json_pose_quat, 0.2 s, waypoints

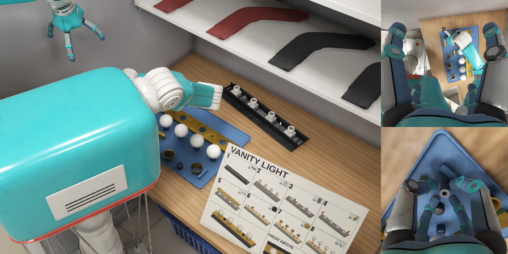R 318 -292 30, 0 0 -100, 25 -97 -1, 26, tips 0 -20 123, 19 0 123, 0 19 123, -19 0 123. L 273 -140 510, 32 -19 -93, 78 -50 37, 126, tips 0 73 123, 73 0 123, 0 -73 123, -73 0 123. Base. Camera -698 70 1157, 58 -36 -73, -51 -86 2
{"right": {"position": [0.318, -0.292, 0.030], "rotation": [0.002, -0.992, -0.127, 0.001], "gripper": 0.026, "thumb": [0.000, -0.020, 0.123], "index": [0.019, 0.000, 0.123], "middle": [0.000, 0.019, 0.123], "ring": [-0.019, 0.000, 0.123]}, "left": {"position": [0.273, -0.140, 0.510], "rotation": [0.162, 0.861, 0.472, 0.098], "gripper": 0.126, "thumb": [0.000, 0.073, 0.123], "index": [0.073, 0.000, 0.123], "middle": [0.000, -0.073, 0.123], "ring": [-0.073, 0.000, 0.123]}, "base": [0.000, 0.000, 0.000]}

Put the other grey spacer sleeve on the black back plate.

{"right": {"gripper": 0.016, "thumb": [0.000, -0.015, 0.123], "index": [0.013, 0.000, 0.123], "middle": [0.000, 0.014, 0.123], "ring": [-0.014, 0.000, 0.123]}, "left": {"position": [0.272, -0.140, 0.510], "rotation": [0.161, 0.861, 0.472, 0.097]}}
